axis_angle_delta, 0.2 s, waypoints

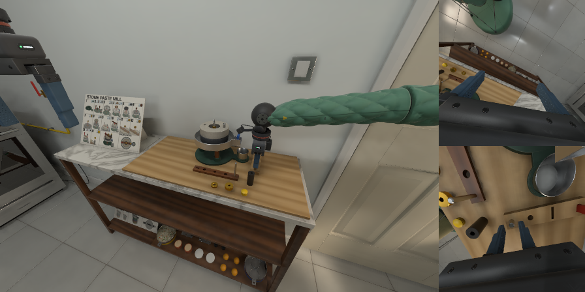R 657 -119 67, -1 0 -100, 97 -25 -1, 28. L 376 347 354, 0 0 -100, 0 100 0, 110. Camera 149 8 446, 86 5 -51, 6 -100 0

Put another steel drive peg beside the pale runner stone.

right position: -0.1 0.0 -1.6; rotation: 0.01 -0.80 0.60 0.1; gripper: 2.9
left position: 0.0 0.0 0.0; rotation: 0.65 -0.74 0.16 0.1
